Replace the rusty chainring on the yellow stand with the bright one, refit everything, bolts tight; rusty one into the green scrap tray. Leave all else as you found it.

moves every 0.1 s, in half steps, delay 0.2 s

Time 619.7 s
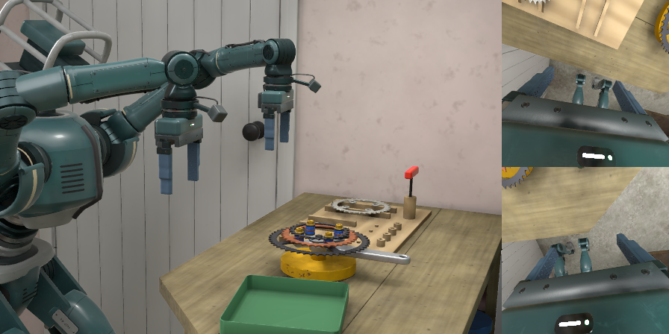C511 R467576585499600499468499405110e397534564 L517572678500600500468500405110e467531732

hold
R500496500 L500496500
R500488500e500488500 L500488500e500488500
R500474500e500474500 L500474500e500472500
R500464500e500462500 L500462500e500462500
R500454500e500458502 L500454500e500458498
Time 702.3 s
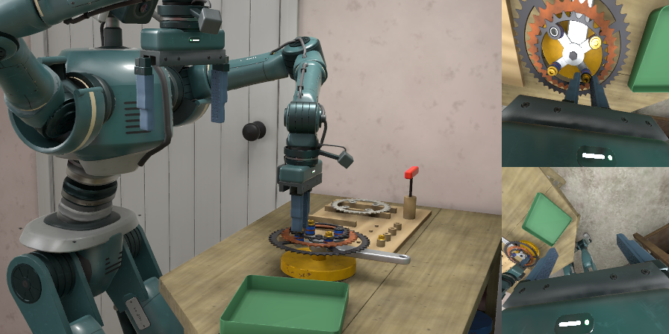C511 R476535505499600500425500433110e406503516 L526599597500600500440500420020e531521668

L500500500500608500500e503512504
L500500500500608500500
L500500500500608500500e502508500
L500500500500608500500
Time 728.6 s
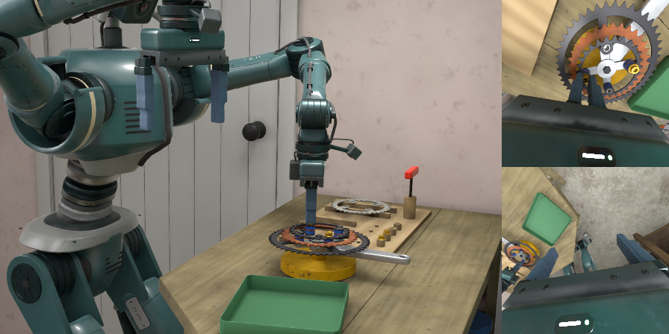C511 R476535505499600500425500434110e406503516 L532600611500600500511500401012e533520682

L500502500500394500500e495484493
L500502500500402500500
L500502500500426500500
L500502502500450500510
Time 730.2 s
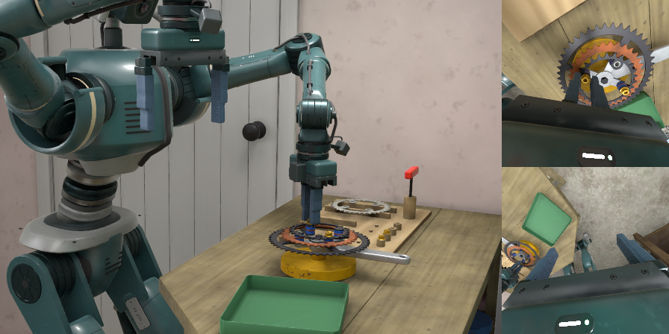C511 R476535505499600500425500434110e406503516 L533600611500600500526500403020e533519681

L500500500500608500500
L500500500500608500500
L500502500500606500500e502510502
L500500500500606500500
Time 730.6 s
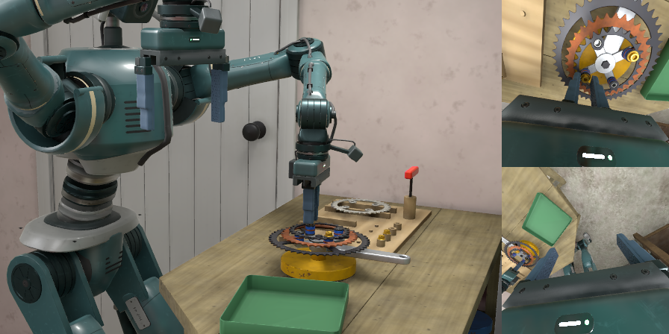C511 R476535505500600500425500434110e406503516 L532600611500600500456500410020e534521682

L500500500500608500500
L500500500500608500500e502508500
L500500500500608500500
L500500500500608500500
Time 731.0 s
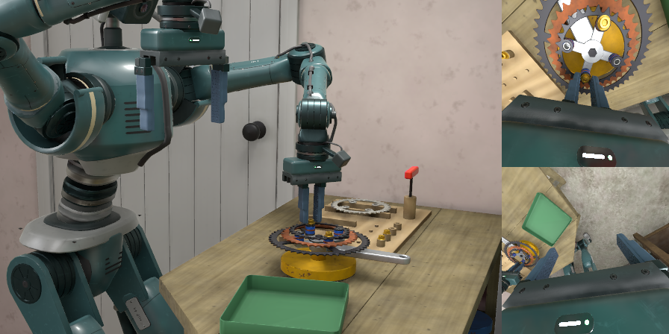C511 R476535505499600500425500434110e406503516 L533600611500600500404500470020e534524683

L500500500500608500500e502510502
L500500500500608500500
L500500500500608500500e500502498
L500500500500608500500
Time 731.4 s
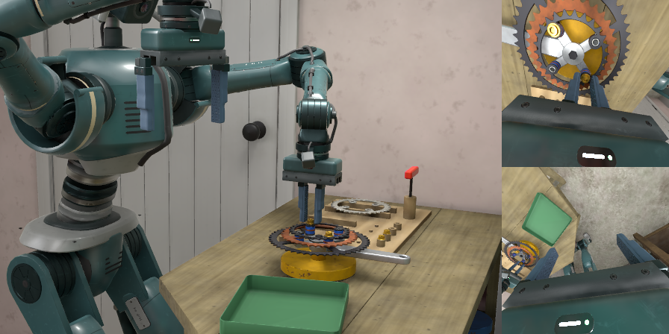C511 R476535505499600500425500434110e406503516 L532600611500600500419500559020e535527684

L500500498500608500500
L500502500500606500500e501508504
L500500500500606500500
L500498500500608500500
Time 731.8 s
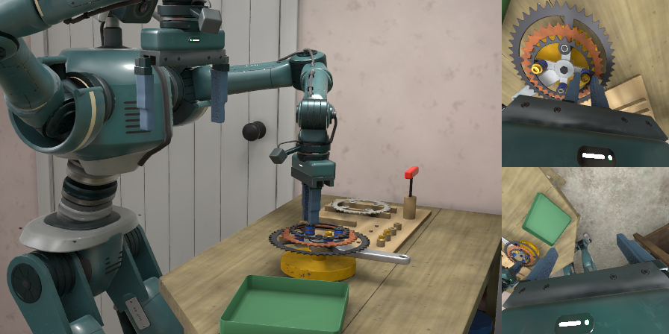C511 R476535505499600500425500434110e406503516 L532600611500600500487500599020e535528684

L500500500500608500500e500502500
L502500500500608500500
L500500500500606500500
L500500500500598500500e501506504
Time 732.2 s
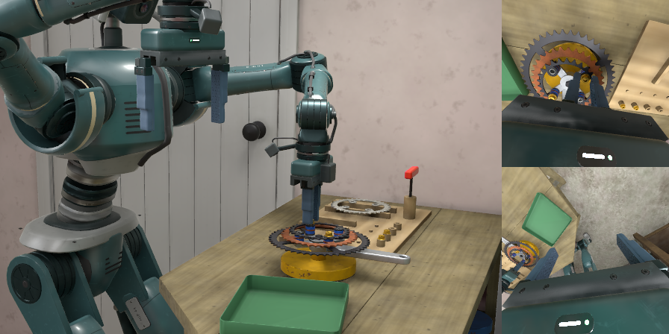C511 R476535505499600500425500434110e406503516 L533600611500600500564499577020e535529684

L500500500500576500500
L500500500500550500500
L500500500500524500500
hold
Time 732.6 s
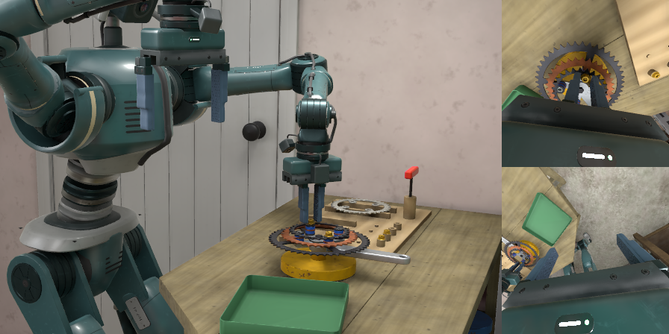C511 R476535505499600500425500434110e406503516 L533600611501600501596499530020e535531684

hold
L500500500500500500490
hold
hold
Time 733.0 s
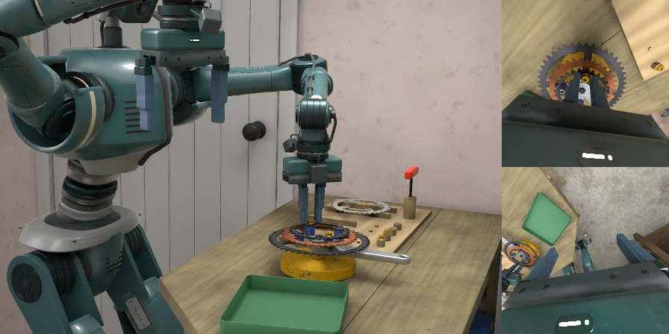C511 R476535505499600500425500434110e406503516 L533600611501600500596499526015e535531684

L500500500500498500497
L500500500500496500500
L500500500500486500500
L500500500500468500500e500496502
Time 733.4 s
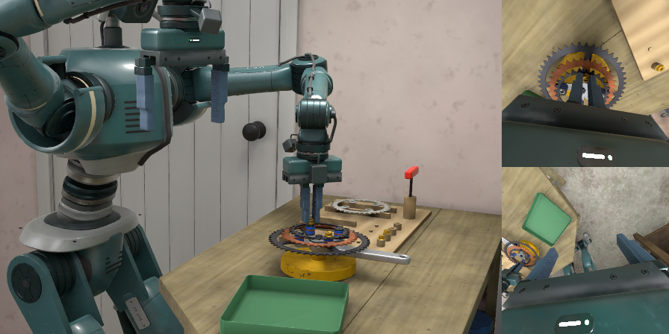C511 R476535505499600500425500434110e406503516 L533600611501600500596499527011e535531684

L500500500500440500500
L500500500500418500500e498490498
L500500500500406500500
L500500500500400500500
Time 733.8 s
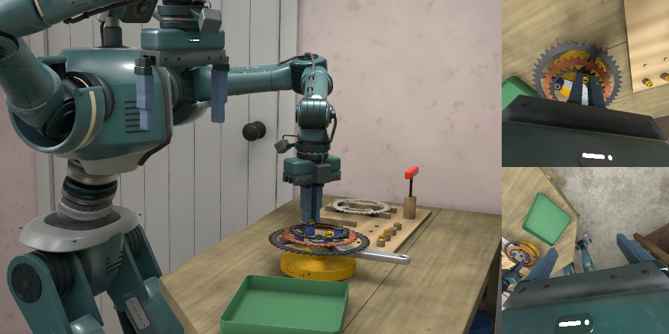C511 R476535505499600500425500434110e406503516 L533599611500600500582499558011e535530684

L500500500500398500500e500496502
L500500500500398500500
L500500500500398500500e498490498
L500500500500398500500
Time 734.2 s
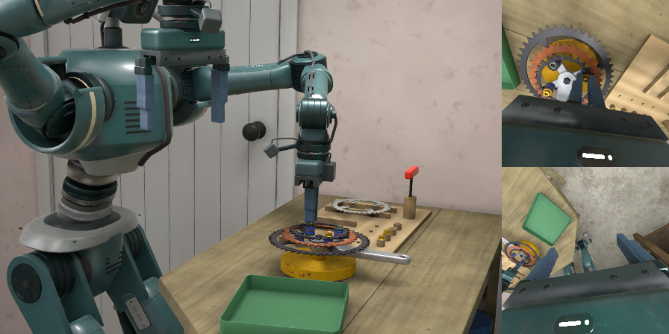C511 R476535505499600500425500433110e406503516 L533599611500600500510500599011e535529684

L500500500500398500500
L500500500500398500500e498490498
L500500500500398500500
L500500500500398500500
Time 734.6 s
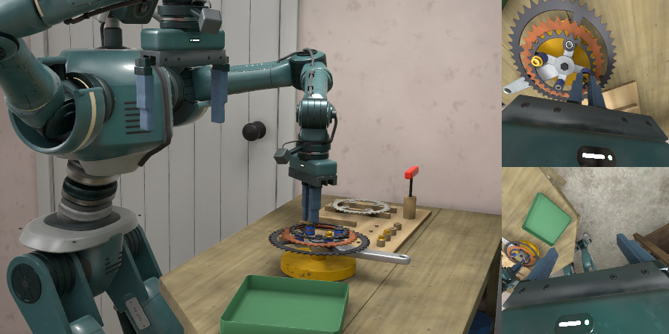C511 R476535505499600500425500434110e406503516 L533599611500600500438500578011e535527684

L500500500500398500500e498490498
L500500500500398500500
L500500500502398500500
L500500500502398500500e498492498
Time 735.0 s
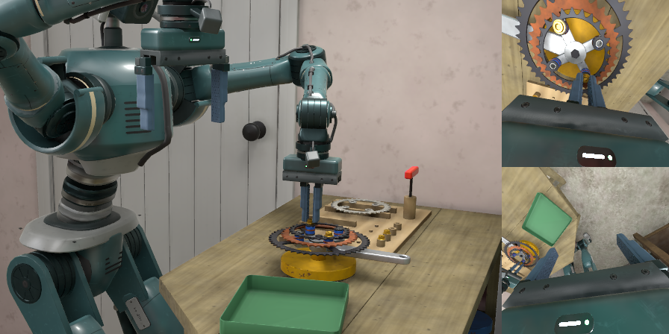C511 R476535505499600500425500434110e406503516 L532599611500600500401500512011e534525683

L500500500500398500500
L500500500500398498500e497486496
L500500500500398500500
L500500500500398500500
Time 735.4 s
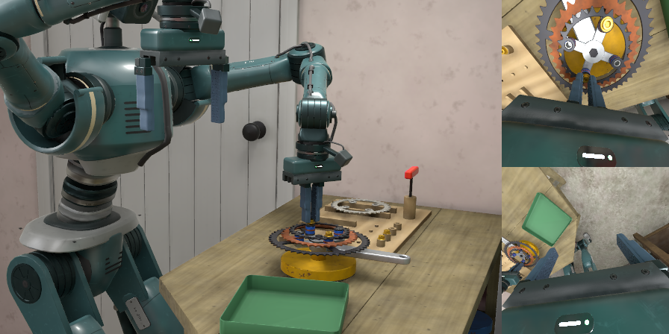C511 R476535505499600500425500434110e406503516 L532599611500600500415500447011e534524683

L500500500500398500500e497486496
L500500500500398500500
L500500500500398500500
L500500500500398500500e497486496
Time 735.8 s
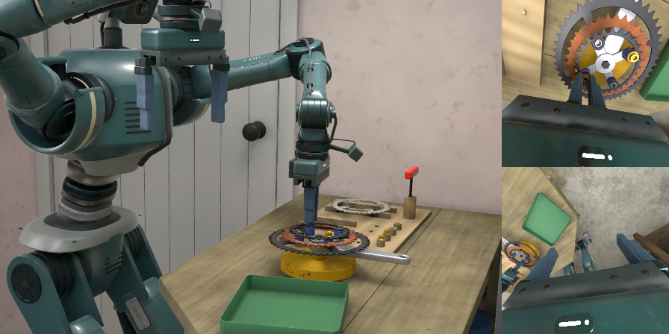C511 R476535505499600500425500434110e406503516 L532599611500600500486500401011e533521682

L500500500500398500500
L500498500500398500500
L500498500500400500500e495486493
L500498500500408500500
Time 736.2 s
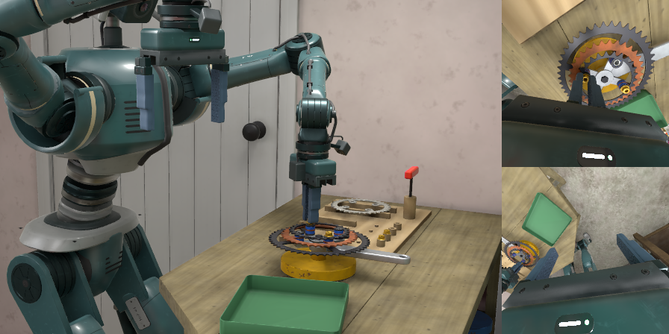C511 R476535505499600500425500434110e406503516 L532599611500600500559500419011e533518681

L500498500500430498500
L500498502502456500500
L500500500500478500500
hold
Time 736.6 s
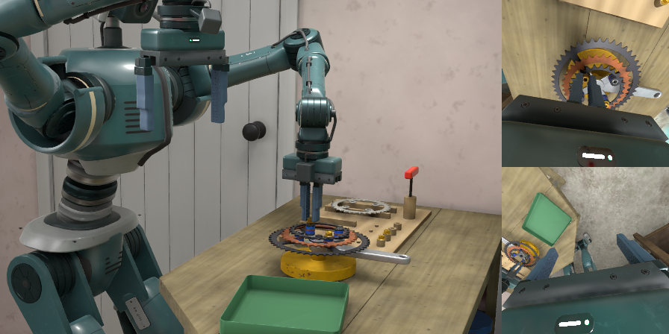C511 R476535505499600500425500434110e406503516 L532599611500600500592500461011e532516680

L500500500500500500500
hold
L500498500
L500490500
L500482500e496486501
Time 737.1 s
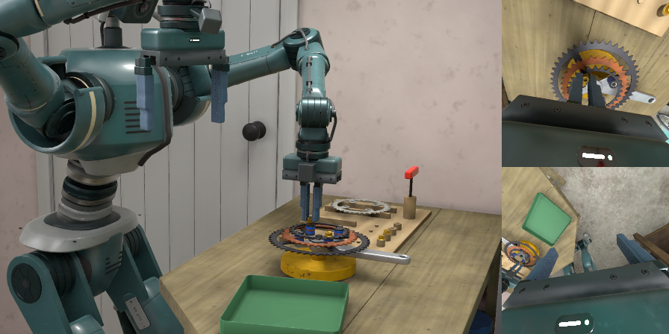C511 R476535505499600500425500434110e406503516 L532599611500600500593500464011e532516680

L502478502500502500500e494482501
L503476504500506500500e495486505
L513480512500524500500
L526486520500544500500
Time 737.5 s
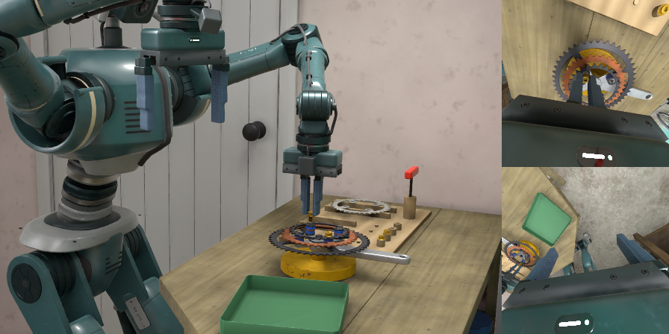C511 R476535505499600500425500434110e406503516 L533594611500600500592500462011e531513681

L538494531500568500500
L549498539500586500500
L553500543500596500500e504518543
L554500546500600500500e502516543
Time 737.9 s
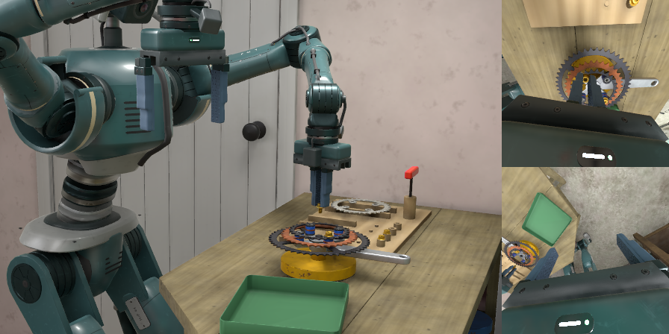C511 R476535505499600500425500434110e406503516 L539592617500600500570500429011e532514687

L556498546500602500500e503520541
L556500546500604500500e501518536
L554502546502604500500
L554500546500602500500
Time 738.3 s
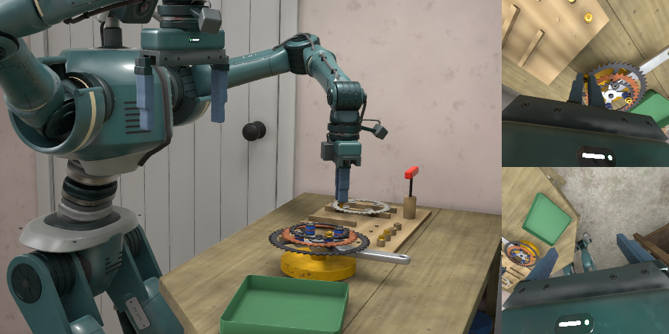C511 R476535505499600500425500434110e406503516 L553592628500600500492500400011e533520698

L554500546500602500500
L556500546500602498500e497510526
L556500546500602498500e497508520
L556498546500602500500e498512518
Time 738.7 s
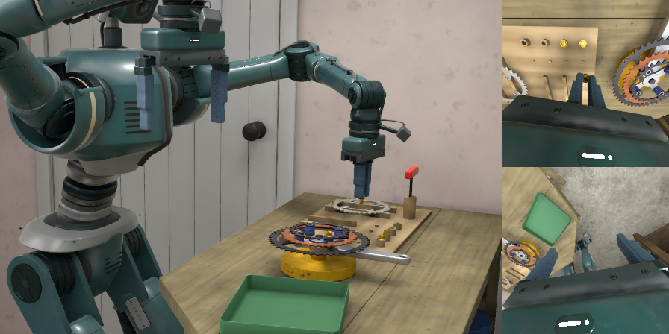C511 R476535505499600500425500434110e406503516 L565592639500600500425500434011e532524705

L554500546500602500500e498514516
L553504543500600500500e498514512
L547520539502590498500e501518504
L540538532500572498500e504524501
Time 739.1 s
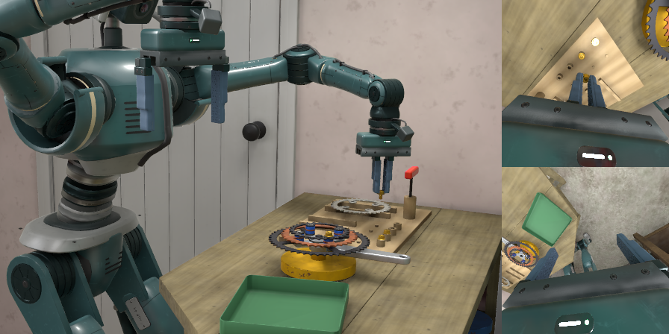C511 R476535505499600500425500434110e406503516 L577593649500600500400500504011e532527708

L525554522500548500500e504528499
L513560512500526500500e505526495
L504548503
L502528500500502498500
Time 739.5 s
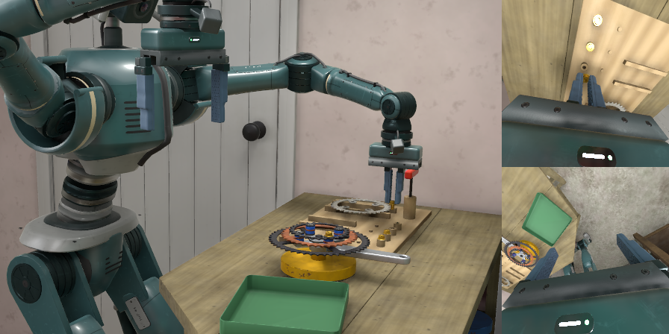C511 R476535505499600500425500434110e406503516 L583603654500600500409500542011e533533707

L500514500
hold
hold
hold
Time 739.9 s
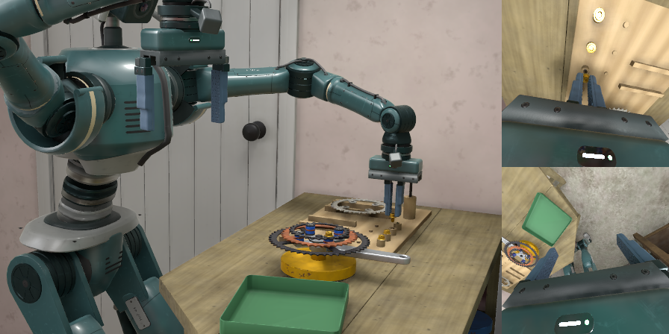C511 R476535505499600500425500434110e406503516 L583607654500600500410500543011e533534707

L500506500
L502514500
L502516500
L500512500
L498508498
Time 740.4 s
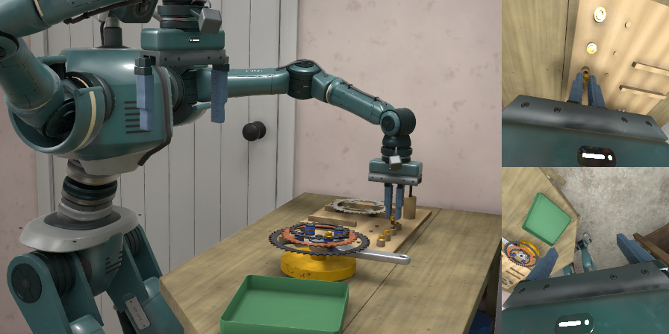C511 R476535505499600500425500434110e406503516 L583610654500600501410500543011e533535707

L500506498
L500508500
L500510500
L500512500
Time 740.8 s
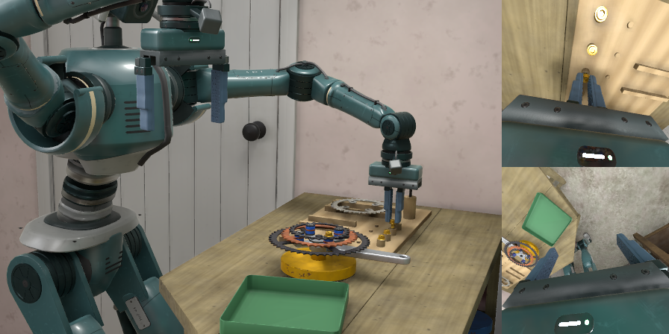C511 R476535505499600500425500434110e406503516 L583612654501600501410500543011e533536706

L500512500
hold
L500502500
hold
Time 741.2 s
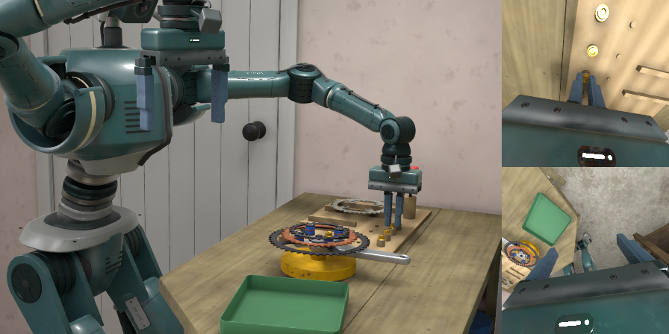C511 R476535505499600500425500434110e406503516 L583614654500600501410500543011e534537706

hold
L500500500500500500509
hold
hold
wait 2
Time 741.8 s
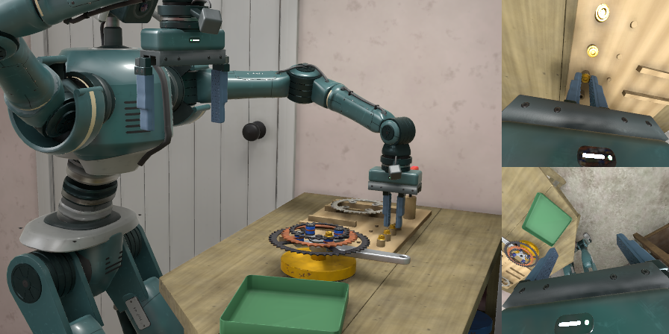C511 R476535505499600500425500434110e406503516 L583614654501600500410500543020e534537706

hold
L500490500
L500476500
L500456500
L498440498500504500500
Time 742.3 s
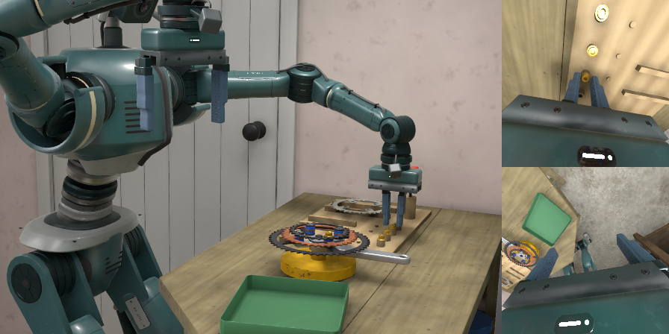C511 R476535505499600500425500434110e406503516 L583611654501600501410500543020e533536707

L491432489500514500500e498468502
L481436475500526502503e499468494
L468454455502544502500e500476484
L458474440500560500500e505488474
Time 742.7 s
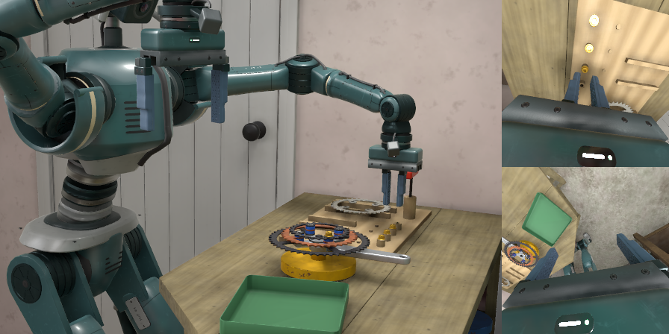C511 R476535505499600500425500434110e406503516 L581598651500600500415500552020e533530707

L448490424500576500500e506494467
L441498415500586500500e508496455
L437502413500588500500e507496450
L439500411500588500500
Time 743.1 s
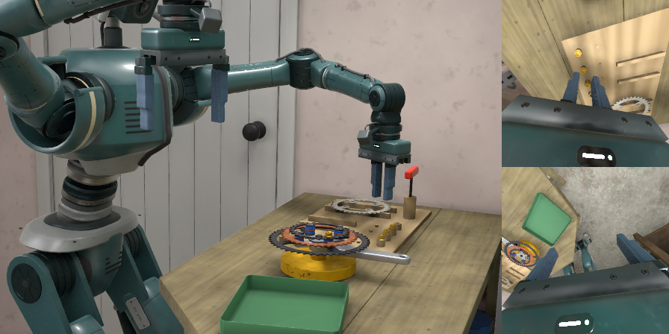C511 R476535505499600500425500434110e406503516 L570594635500600501455500589023e534528700

L439500411500588502500
L437500411500590502500
L439500413498590500500e499502431
L439500413498588500500e494496427
